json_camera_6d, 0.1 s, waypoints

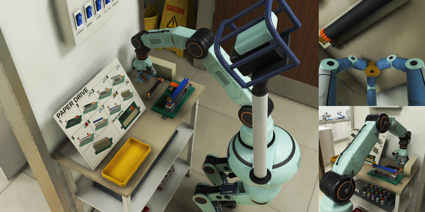R -83 -143 1871, 1 69 72, -100 1 1, 20, tips 0 -18 131, 17 9 132, -16 8 132. Base. Camera 1272, 0 -69 -72
{"arm": {"position": [-0.083, -0.143, 1.871], "rotation": [0.001, 0.722, -0.692, -1.000, 0.011, 0.010], "gripper": 0.020, "thumb": [0.000, -0.018, 0.131], "index": [0.017, 0.009, 0.132], "middle": [-0.016, 0.008, 0.132]}, "base": [0.000, 0.000, 0.000]}

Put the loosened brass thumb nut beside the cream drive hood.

{"arm": {"position": [-0.083, -0.132, 1.884], "rotation": [0.001, 0.723, -0.690, -1.000, 0.006, 0.004], "gripper": 0.006, "thumb": [0.000, -0.013, 0.128], "index": [0.006, 0.004, 0.125], "middle": [-0.004, 0.003, 0.124]}, "base": [0.000, 0.000, 0.000]}
